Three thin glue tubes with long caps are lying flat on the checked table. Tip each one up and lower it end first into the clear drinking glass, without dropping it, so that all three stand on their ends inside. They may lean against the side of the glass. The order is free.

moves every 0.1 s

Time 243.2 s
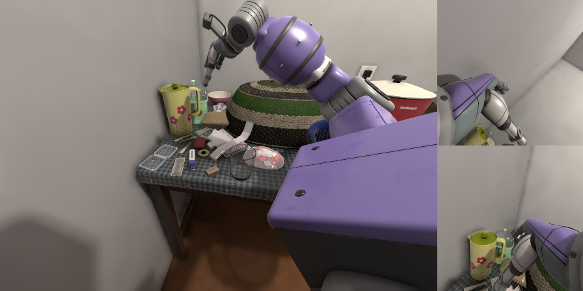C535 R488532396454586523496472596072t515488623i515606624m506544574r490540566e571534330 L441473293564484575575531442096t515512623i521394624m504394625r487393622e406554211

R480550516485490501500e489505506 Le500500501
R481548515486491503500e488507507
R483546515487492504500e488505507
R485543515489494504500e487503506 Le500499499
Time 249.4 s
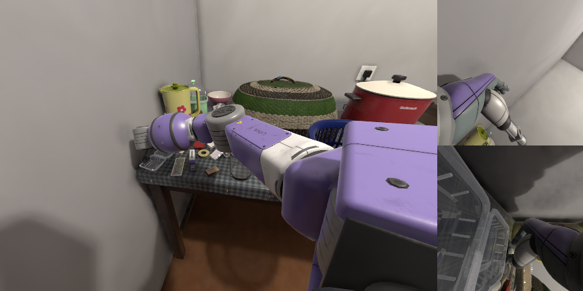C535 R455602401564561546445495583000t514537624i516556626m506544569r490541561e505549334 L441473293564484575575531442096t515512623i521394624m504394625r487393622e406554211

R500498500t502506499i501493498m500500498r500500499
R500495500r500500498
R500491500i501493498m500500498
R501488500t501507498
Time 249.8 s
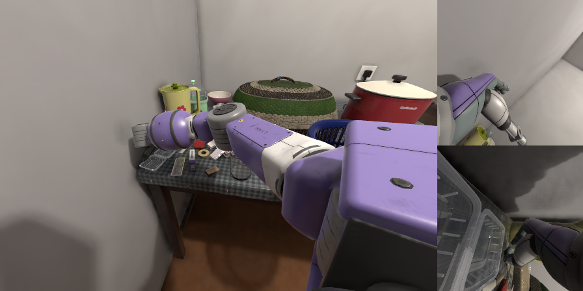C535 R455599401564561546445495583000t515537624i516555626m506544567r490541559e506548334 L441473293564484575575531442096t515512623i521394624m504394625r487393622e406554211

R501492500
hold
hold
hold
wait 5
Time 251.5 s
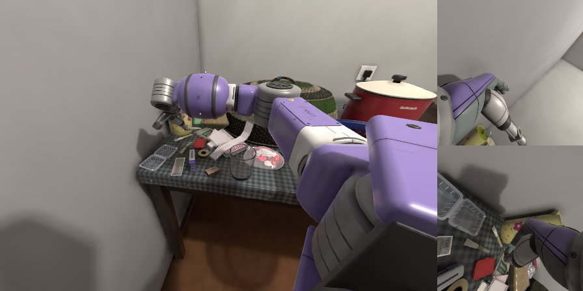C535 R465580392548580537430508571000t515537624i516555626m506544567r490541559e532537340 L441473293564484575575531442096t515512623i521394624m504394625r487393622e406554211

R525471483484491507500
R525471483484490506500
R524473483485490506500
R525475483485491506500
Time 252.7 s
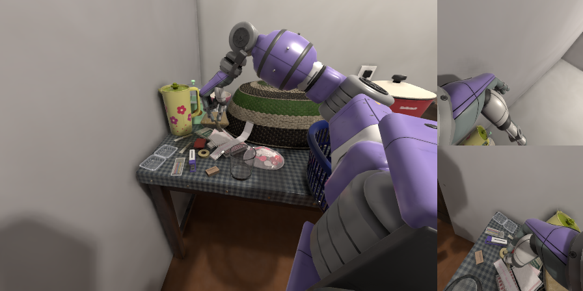C535 R498557366512598486404515523000t515537624i516555626m506544567r490541559e570533330 L441473293564484575575531442096t515512623i521394624m504394625r487393622e406554211

R527501481484491506500
R526501481485491506500e517504490
R526501481485490506500e516505490
R526501482485490506500e514504491
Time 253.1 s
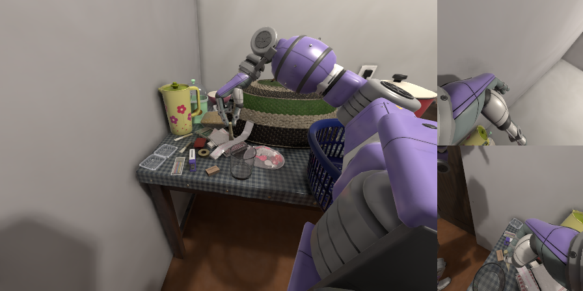C535 R509556356506594466401509506000t515537624i516555626m506544567r490541559e578534325 L441473293564484575575531442096t515512623i521394624m504394625r487393622e406554211

R526502482485491506500e513503491
R523502484487492505500e511504493
R518501487489493504500
R514500489491495504500
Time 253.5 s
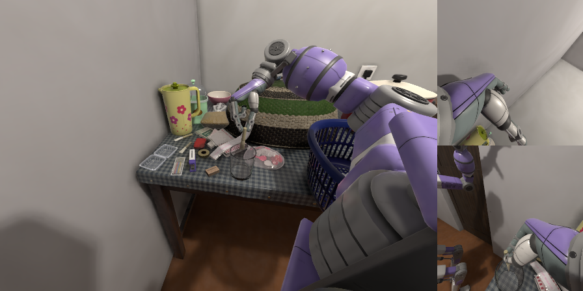C535 R518557349504587450400501494000t515537624i516555626m506544567r490541559e582536322 L441473293564484575575531442096t515512623i521394624m504394625r487393622e406554211

R508501494494497502500
hold
hold
R500500500
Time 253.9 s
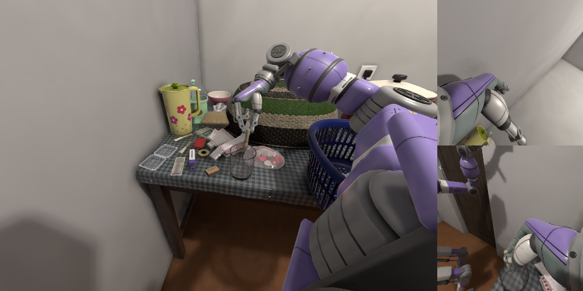C535 R519557348504585447400499492000t515537624i516555626m506544567r490541559e583536321 L441473293564484575575531442096t515512623i521394624m504394625r487393622e406554211

hold
hold
R499508500500500499500
R499517500
R500525500499500499500
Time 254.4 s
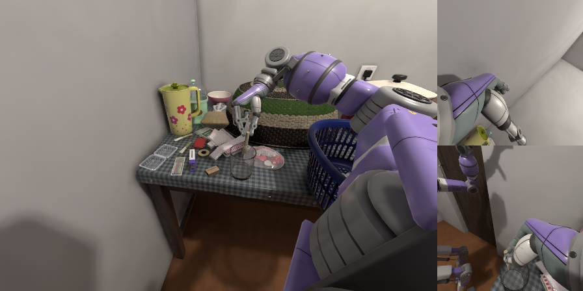C535 R519559348505585447400500492000t515537624i516555626m506544567r490541559e584536321 L441473293564484575575531442096t515512623i521394624m504394625r487393622e406554211

R500529500499500499500
R500531500
R500529500
R500525500
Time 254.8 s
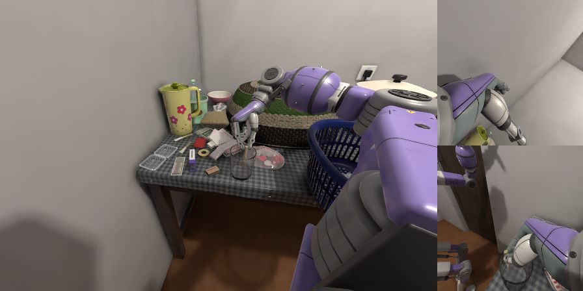C535 R519573348506584446400501492000t515537624i516555626m506544567r490541559e584536320 L441473293564484575575531442096t515512623i521394624m504394625r487393622e406554211

R500522500
R500515500
R500510501
R500506500
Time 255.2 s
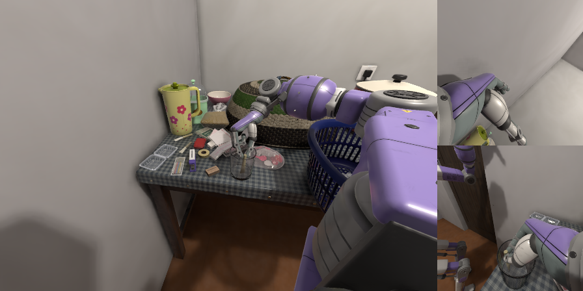C535 R519580348506584446400501492000t515537624i516555626m506544567r490541559e584536320 L441473293564484575575531442096t515512623i521394624m504394625r487393622e406554211

hold
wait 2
Rt500503499i501497499
Rt501500500i500499500
Rt500499500i500501500
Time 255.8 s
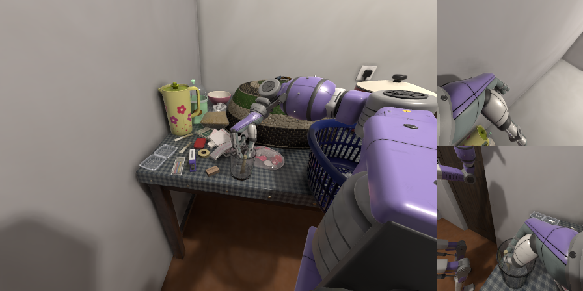C535 R519581348506584446400501492000t515536625i516556626m506544567r490541559e584536320 L441473293564484575575531442096t515512623i521394624m504394625r487393622e406554211

Rt500499500i500502500
Rt500498500i500503500
Rt500497500i499503500
Rt500497500i499504500m500500501r500500501
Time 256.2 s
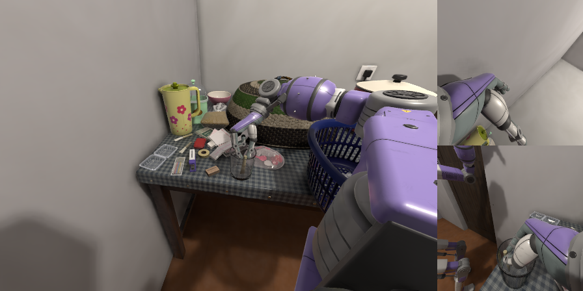C535 R519581348506584446400501492002t515534625i516558626m506544567r490541559e584536320 L441473293564484575575531442096t515512623i521394624m504394625r487393622e406554211

Rm500499503r500499504
Rm500500505r500499505
Rm500500505r500499505
Ri500501500m500500502
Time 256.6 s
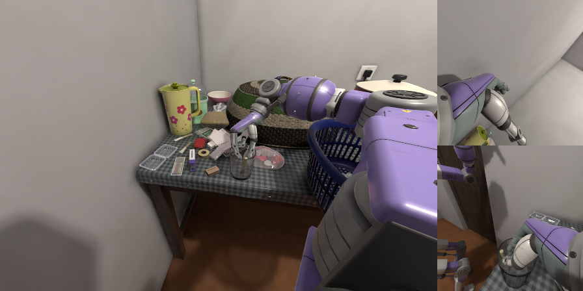C535 R519581348506584446400501492005t515532625i515561626m506544572r490540564e584536320 L441473293564484575575531442096t515512623i521394624m504394625r487393622e406554211

Rm500500502
hold
Rr500501501
R500496501500501500500
R500488501
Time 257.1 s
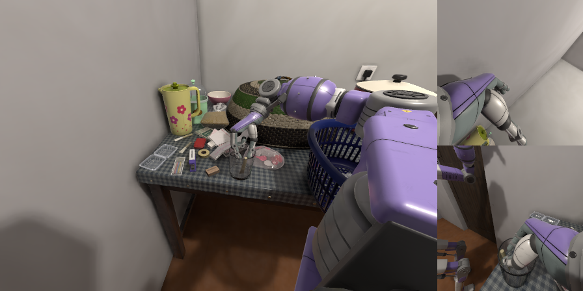C535 R519580348505584446400501492006t515532625i516562626m506544574r490541566e584536320 L441473293564484575575531442096t515512623i521394624m504394625r487393622e406554211

R499479503500503500500
R496473507499507501500e501503501
R492476513499511502500
R487484519499515502500r500499500
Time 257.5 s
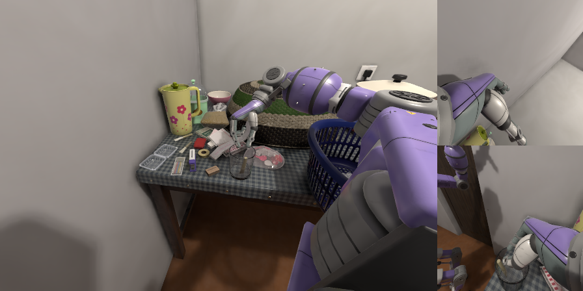C535 R517570351499584446400500502006t515532625i516562626m506544574r490541566e584536320 L441473293564484575575531442096t515512623i521394624m504394625r487393622e406554211

R484492523498518502500m500500501
R483496524498519503500
R483497524498519503500
R483497524499519502500
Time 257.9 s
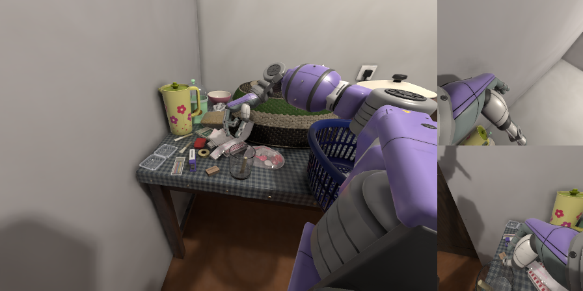C535 R510568361481582446404497529006t515532625i516562626m506544574r490540566e583536322 L441473293564484575575531442096t515512623i521394624m504394625r487393622e406554211

R483497523499519502500
R482497524499519503500
R482498524499518503500
R482500524499518503500
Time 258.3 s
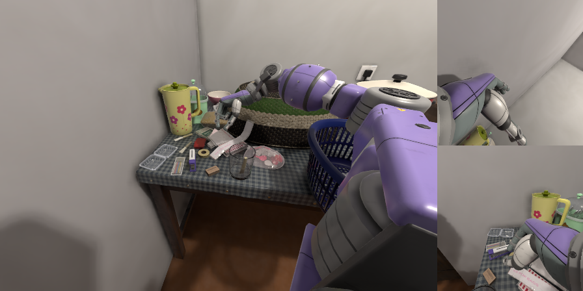C535 R501566372464580452416495554006t515532625i516562626m506544574r490540566e581536323 L441473293564484575575531442096t515512623i521394624m504394625r487393622e406554211

R481502525499519503500
R480504527499520503500
R479506529499519502500
R477509531498519502500
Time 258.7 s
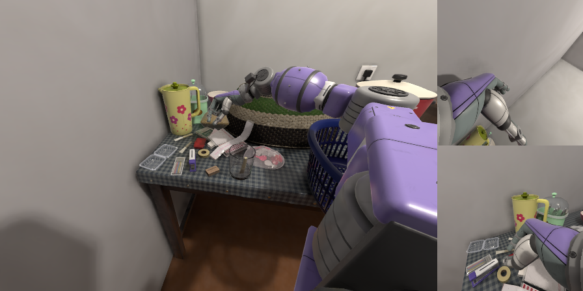C535 R492568384449577462435493575006t515532625i516562626m506544574r490540566e578536325 L441473293564484575575531442096t515512623i521394624m504394625r487393622e406554211

R474514533499519503500
R473519536499519503500
R472521537499519502500
R472521537499519502500e469503516
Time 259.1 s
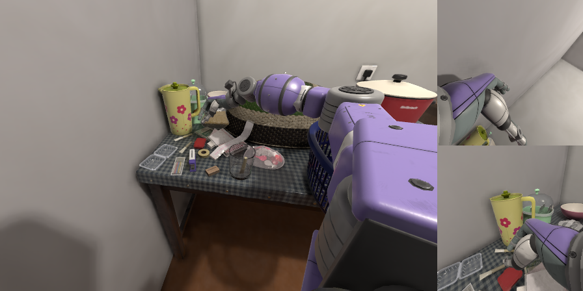C535 R482573398438574474455493589006t515532625i516562626m506544574r490540566e568537331 L441473293564484575575531442096t515512623i521394624m504394625r487393622e406554211

R474523534499517502500e468504513
R477525529499516502500e469504512
R482528522499514501500
R487526515500512501500
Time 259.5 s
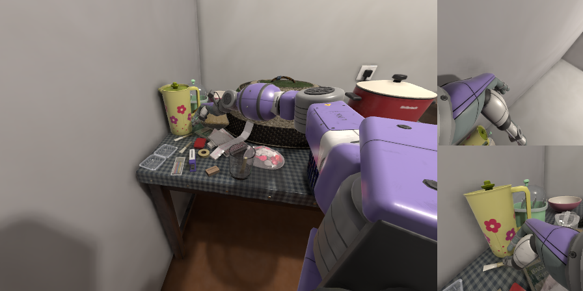C535 R471585413431572490480495598006t515532625i516562626m506544574r490540566e555539336 L441473293564484575575531442096t515512623i521394624m504394625r487393622e406554211

R492525509500509501500
R495520505500506501500
R497514503500504500500
R499507501
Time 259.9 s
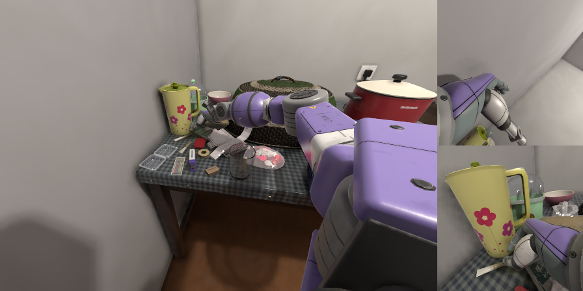C535 R468593416429571496490495599006t515532625i516562626m506544574r490540566e550541338 L441473293564484575575531442096t515512623i521394624m504394625r487393622e406554211

hold
hold
hold
R498505500500502500500
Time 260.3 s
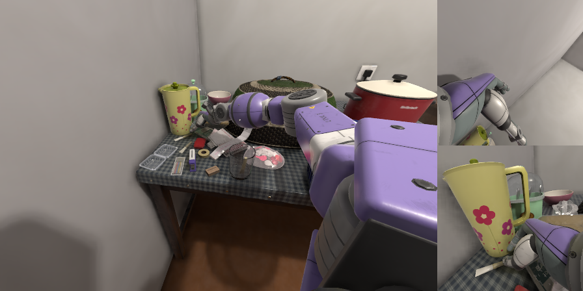C535 R468594416430571497491495599006t515532625i516562626m506544574r490540566e550541338 L441473293564484575575531442096t515512623i521394624m504394625r487393622e406554211

R496510501
R495513501500502501500
R497514501
R499511501
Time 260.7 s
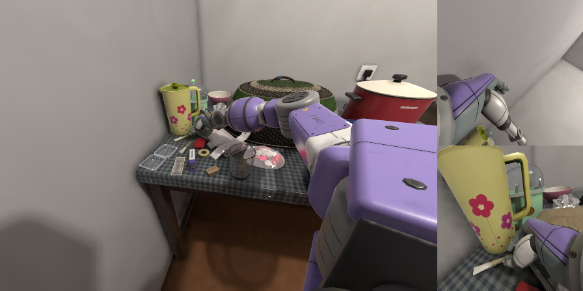C535 R466599416429570499493495600006t515532625i516562626m506544574r490540566e547542338 L441473293564484575575531442096t515512623i521394624m504394625r487393622e406554211

R500508500
R501505499
R502501497
R504500496
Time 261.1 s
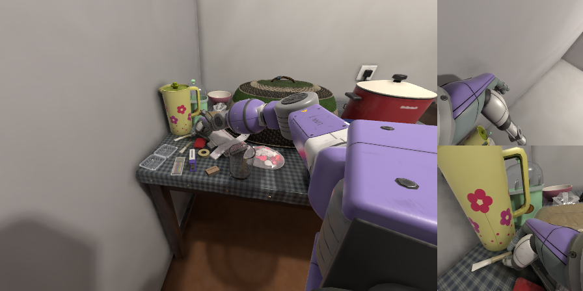C535 R467601415429570499493495600005t516532625i516562626m506544574r490540566e547543338 L441473293564484575575531442096t515512623i521394624m504394625r487393622e406554211

R504500495
R503500496
R502500498
R501501501500497499500
